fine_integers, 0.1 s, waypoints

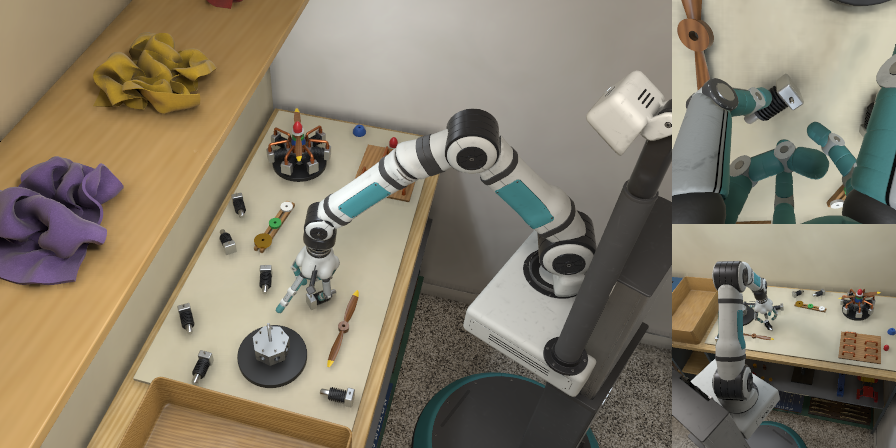R 540 291 81, 7 3 -100, 92 -39 6, 49, tips 0 -33 147, 117 -38 125, 19 26 147, -19 27 147, 20 7 93. Base. Camera -181 1075 1487, 43 -52 -74, -77 -64 0
54032,29124,8146,26026,17231,1169,4941,0,-3250,14700,11713,-3782,12476,1942,2627,14666,-1913,2682,14651,1964,691,9325,0,0,0

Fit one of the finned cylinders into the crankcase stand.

54032,29124,4646,26026,17231,1160,4923,0,-3237,14698,11741,-3784,12452,1958,2690,14652,-1887,2658,14640,1947,691,9329,-2,24,9
